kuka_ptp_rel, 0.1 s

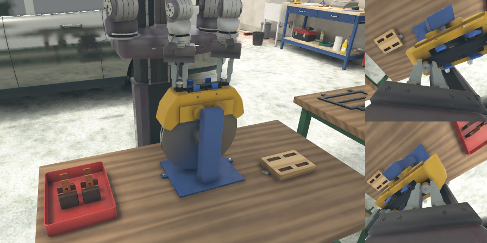R joints -20 10 38 103 1 28 -136, 374 -76 1064, 1 1 -100, -42 -91 -1, 23. L joints -18 11 36 105 0 28 163, 373 87 1064, 0 0 -100, -58 -82 0, 23. Torso joints 848. Base. Camera 1196 -398 1377, -82 33 -46, 37 93 1

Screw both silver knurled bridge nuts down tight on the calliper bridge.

R: PTP_REL {A1 -0.13, A2 0.03, A3 -0.04, A4 0.04, A5 -0.37, A6 -0.02, A7 12.20}
R: GRIP(0.0)
L: PTP_REL {A1 0.03, A2 0.02, A3 -0.02, A4 0.00, A5 0.11, A6 0.02, A7 -11.75}
L: GRIP(0.0)
